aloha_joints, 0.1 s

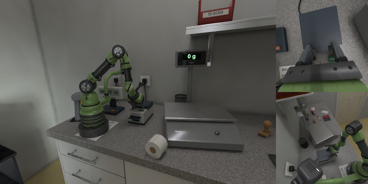R joints -23 42 133 96 45 -5, 213 204 116, 0 65 -76, 100 0 0, 57. Camera 572 -556 419, -42 87 -25, 91 42 -5
[-0.398, 0.734, 2.329, 1.673, 0.783, -0.080, 0.61]

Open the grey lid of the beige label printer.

[-0.398, 0.734, 2.329, 1.673, 0.784, -0.080, 0.36]
